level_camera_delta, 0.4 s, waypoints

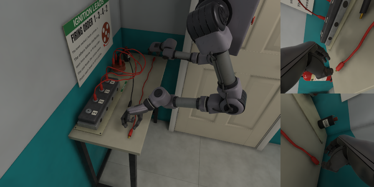R 112 784 1299, 5 82 57, -93 -17 32, 28, tips 15 25 124, 22 69 125, 5 68 126, -11 40 66, -27 37 59. L -45 786 609, -26 82 -51, 96 16 -23, 29, tips 15 -25 124, 22 -68 125, 5 -69 125, -11 -40 65, -27 -38 59. Base. Camera 1647, 0 68 74, 100 -1 0

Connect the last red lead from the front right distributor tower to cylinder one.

R501547504502495498501t500500500i500500500r500500500l500500499 L501546501496501500499t500500500i500500500m500500499r500500500l500500499 B500500500
